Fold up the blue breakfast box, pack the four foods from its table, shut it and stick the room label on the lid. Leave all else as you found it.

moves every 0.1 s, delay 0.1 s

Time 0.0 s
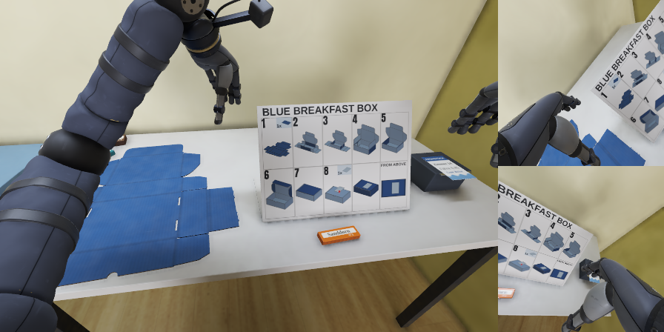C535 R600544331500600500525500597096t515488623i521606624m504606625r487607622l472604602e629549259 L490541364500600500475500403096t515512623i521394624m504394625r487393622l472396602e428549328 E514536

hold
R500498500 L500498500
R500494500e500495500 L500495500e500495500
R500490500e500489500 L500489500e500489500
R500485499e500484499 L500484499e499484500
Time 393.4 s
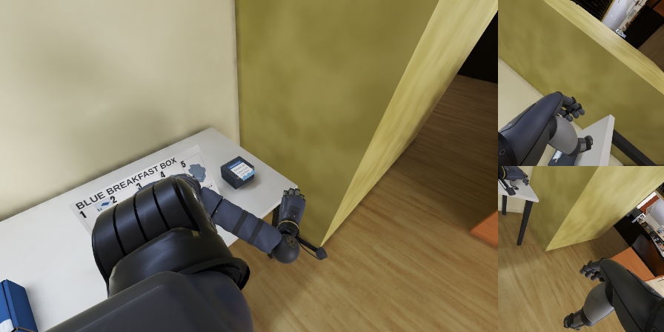C542 R623614223505600502534496594085t515497624i521597626m504597625r487597622l473597606e586574125 L537658371497568573476571433042t515481624i521425625m504423625r487424622l472422609e460610340 E560543

L471518533513472494500t500499500i500502500m500503500r500503500l500502500e518519484
L469512539512473494500t500497500i500502500m500501500e516515487
L467507544512474494500t501490499i500505500m500503500r500502500l500502500e513514486
L466503544511476495500t500498500i500501500m500501500
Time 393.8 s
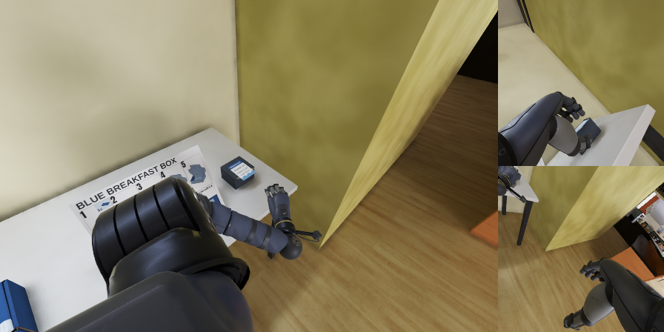C542 R623614223505600502534496594085t515497624i521597626m504597625r487597622l473597606e586574125 L522662388473555579509583445031t516474624i521429625m504426625r487426622l472424609e466618333 E560543

L468500541509479495500t500493499i500504500m500504500r500501500l500502500
L476499532506485496500t499506501i500499500m500502500l500501500
L486499520504490498500m500501500
L494499510502495499500
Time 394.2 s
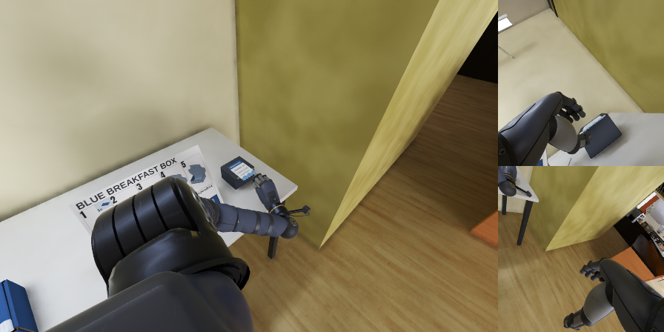C542 R623614223505600502534496594085t515497624i521597626m504597625r487597622l473597606e586574124 L513662400460550577523586455033t515477624i521429625m504428625r487427622l472425609e471619333 E560543

L498499503t500502500
hold
hold
L493504511500498500500
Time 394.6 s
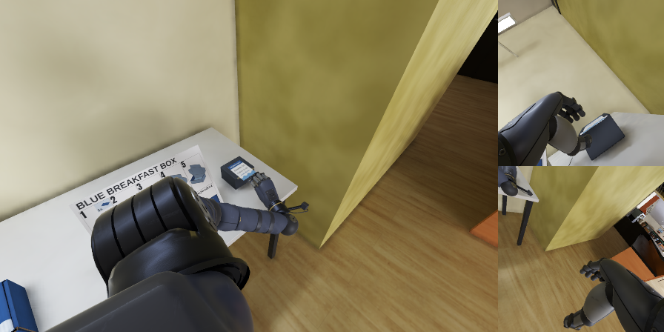C542 R623614223505600502534496594085t515497624i521597626m504597625r487597622l473597606e586574125 L512662401459550576524587456036t515479624i521428625m504428625r487427622l472425609e471619333 E560543

L485509522500497500500
L481511529500497500500
L480510530500497500500
L483506525
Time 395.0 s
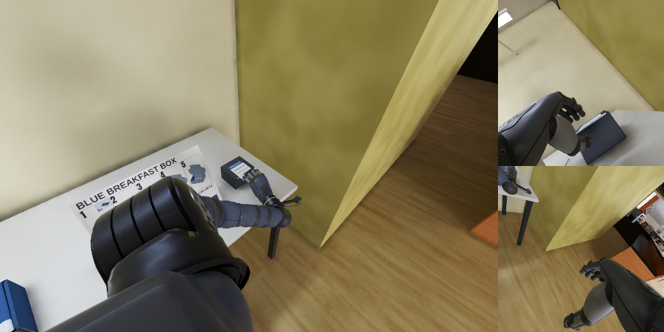C542 R623614223505600502534496594085t515497624i521597626m504597625r487597622l473597606e586574124 L504666412456550575526587457036t515479624i521428625m504428625r487427622l472425609e474618334 E560543

L488503519
L492501514
L494501510
hold
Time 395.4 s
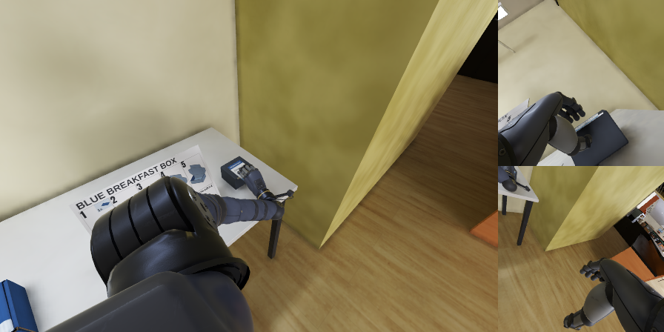C542 R623614223505600502534496594085t515497624i521597626m504597625r487597622l473597606e586574125 L500667419455550574526587457036t515479624i521428625m504428625r487427622l472425609e475617335 E560543

L499500501
Lt500495500i500503500m500504500r500505500l500504500
Li500504500m500505500l500505500
Lt500495500i500504500m500505500r500505500l500505500
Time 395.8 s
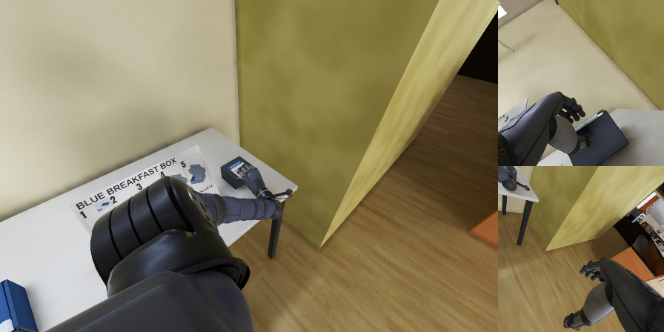C542 R623614223505600502534496594085t515497624i521597626m504597625r487597622l473597606e586574125 L500667419456550574526587457028t515474624i521431625m504432625r487431622l472429609e475617335 E560543

Lt500498500i500501500m500501500
Lt501492498i500504499m500502499
Lt500497499i500501500m500501500
Lt501493498i500503499m500502499r500505500l500505500
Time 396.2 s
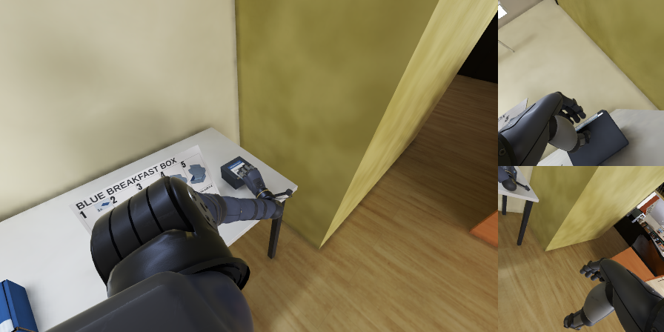C542 R623614223505600502534496594085t515497624i521597626m504597625r487597622l473597606e586574125 L500667419456550574526587457020t515469623i521434625m504434625r487433622l472431609e475617335 E560543

Lt500499501i500503501m500504501
Lr500505500l500505500
Li500503501m500504501
Lt500499500i500502500m500501500
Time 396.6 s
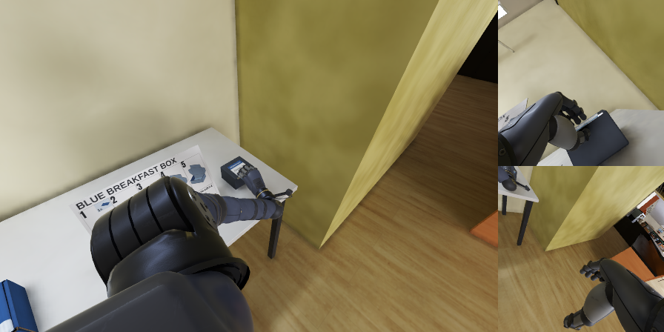C542 R623614223505600502534496594085t515497624i521597626m504597625r487597622l473597606e586574125 L500667419456550574526587457015t515468624i521437626m504438626r487439622l472437609e475617335 E560543

Lt500490497i500506498m500503498
Lt500499499i500502499m500502499r500504500l500504500
Lt500495499i500504499m500503499r500505500l500505500
Lt500501502i500502501m500503501r500506500l501505500
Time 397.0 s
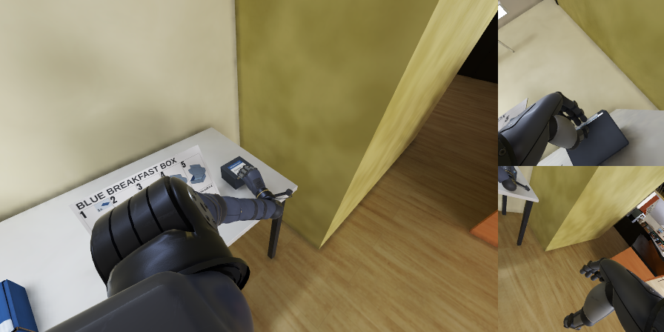C542 R623614223505600502534496594085t515497624i521597626m504597625r487597622l473597606e586574125 L500667419456550574526587457006t515463623i521442624m504441624r487443622l472441609e475617335 E560543

Lm500503501r500506500l501506500
Lt500499501i500503500m500504500r500505500l500505500
Lt500496500i500505500m500505500r500501499
Lt500495500m500501500
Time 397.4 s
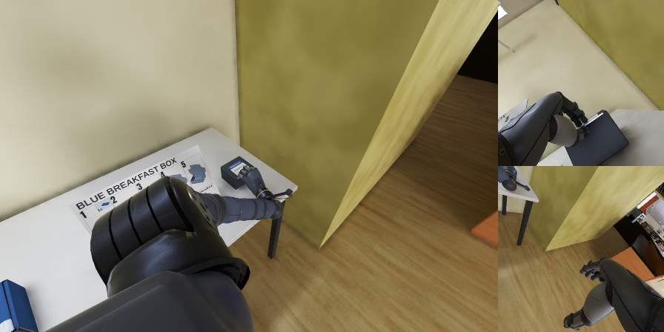C542 R623615223505600502534496594085t515497624i521597626m504597625r487597622l473597606e586574125 L500667419456550575526587457004t515463625i521444626m504444626r487446622l472447609e475617335 E560543

Lt500497499i500501499m500501499r501502499l500501500
L499500501t501490496i499505497m500503498
L499497501t502483493i499509496m500506497r501502499
L499492501t502481492i499510496m501506497r500503499
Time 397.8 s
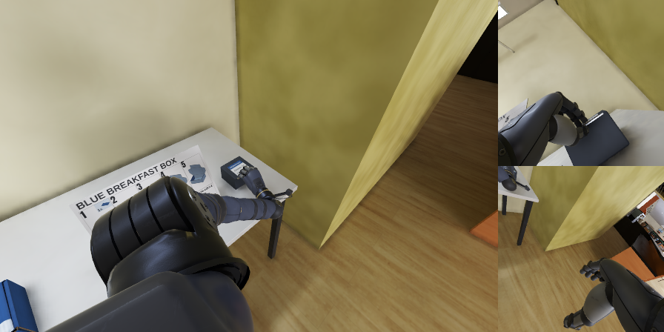C542 R623615223505600502534496594085t515497624i521597626m504597625r487597622l473597606e586574124 L500666419456550574526587457001t515461624i521446625m504445625r488447621l472448609e474617335 E560543

L499485502r500502499
L499478503t501486495i500504499m500501500
L497473503t501485494i500503499m500501500e485488512
L499469501503500501500t501482493i500503499
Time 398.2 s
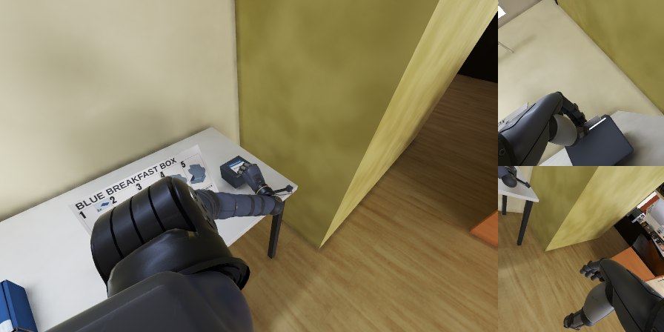C542 R623614223505600502534496594085t515497624i521597626m504597625r487597622l473597606e586574124 L500659420456550574526587457000t516460624i520449624m504448624r488449621l472448609e469613338 E560543

L500470499504500503500t501484494i500507497m500504499l500501500
L500472500504500503500i500510496m500505498
L499471503505500503500
L498472503505500504500t501485494
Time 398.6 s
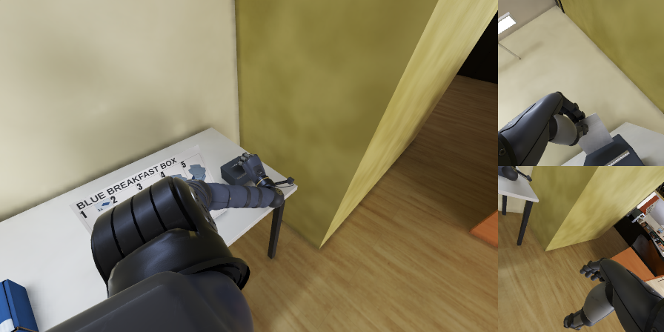C542 R623615223505600502534496594085t515497624i521597626m504597625r487597622l473597606e586574125 L499645421454543578522590463000t516459623i521448624m504448624r488449621l472448609e464609342 E560543

L498477501504500503500
L499483500503500502500
L500491500502500501500
hold
